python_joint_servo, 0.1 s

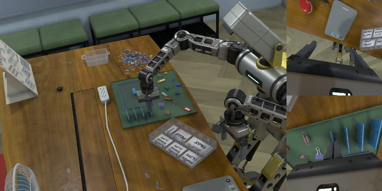R joints 98 59 -115 85 -84 72 -56, 476 -373 40, 0 0 -100, 99 -17 0, 2. L joints 124 59 -101 104 112 -104 46, 397 282 280, 0 0 -100, 0 -100 0, 110. Torso joints 317. Base. Camera 979 1120 1238, -25 -78 -57, -92 37 -10
right.servo_j([1.706, 1.036, -2.005, 1.492, -1.471, 1.257, -0.974])
right.gripper.move(0.002)
left.servo_j([2.169, 1.037, -1.756, 1.822, 1.949, -1.816, 0.803])
left.gripper.move(0.110)
torso.move(0.317)
base.move(0.000, 0.000, 0.000)

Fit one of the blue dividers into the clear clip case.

right.servo_j([1.753, 1.041, -2.020, 1.503, -1.454, 1.284, -0.975])
right.gripper.move(0.000)
left.servo_j([2.166, 1.039, -1.758, 1.826, 1.946, -1.811, 0.804])
torso.move(0.319)
